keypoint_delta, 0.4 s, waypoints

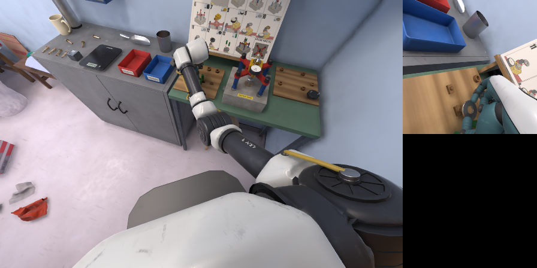R -19 522 629, 16 99 5, -29 0 96, 16, tips 17 24 106, 17 67 108, 6 44 68, -10 40 61, -21 39 55. Base. Camera 1384, 2 89 46, 100 -2 0

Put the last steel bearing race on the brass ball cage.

R568412477500501510498501499t500502499i501496499m500501499r499501498l500501499 B500500500
